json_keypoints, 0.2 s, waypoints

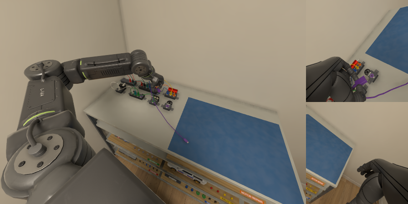R 343 -419 310, 0 0 -100, 100 1 0, 81, tips 13 -10 103, 18 89 104, 3 90 105, -11 90 102, -24 88 86. L 497 302 241, -4 -3 -100, -99 10 4, 4, tips 15 -27 91, 15 -48 92, 5 -38 52, -9 -36 47, -18 -35 43. Base. Head 37 46. Camera 117 48 625, 56 42 -72, 60 -80 0
{"right": {"points": [342.9, -419.2, 429.9, 293.2, -419.6, 309.7, 393.8, -418.8, 310.1], "thumb": [12.5, -10.4, 103.3], "index": [17.7, 89.0, 104.3], "middle": [3.3, 89.6, 105.3], "ring": [-10.5, 89.9, 102.2], "little": [-23.7, 87.9, 85.7]}, "left": {"points": [502.3, 305.8, 361.0, 485.2, 303.2, 241.7, 508.6, 300.8, 240.7], "thumb": [15.2, -27.1, 90.6], "index": [15.3, -48.3, 91.8], "middle": [5.3, -38.2, 52.5], "ring": [-8.6, -35.9, 47.0], "little": [-18.4, -34.8, 43.0]}, "base": [0.0, 0.0, 0.000], "head": [0.638, 0.799]}

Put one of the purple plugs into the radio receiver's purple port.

{"right": {"points": [343.2, -419.3, 429.7, 293.4, -419.7, 309.5, 394.0, -418.9, 309.9], "thumb": [12.5, -10.3, 103.3], "index": [17.8, 89.0, 104.3], "ring": [-10.6, 89.9, 102.2]}, "left": {"points": [518.2, 335.5, 322.8, 503.3, 355.6, 205.0, 523.7, 354.9, 204.1], "thumb": [16.2, -37.5, 85.5], "index": [17.4, -38.9, 86.4], "middle": [5.4, -37.9, 52.7], "ring": [-8.7, -36.0, 46.8], "little": [-18.1, -34.8, 43.0]}}
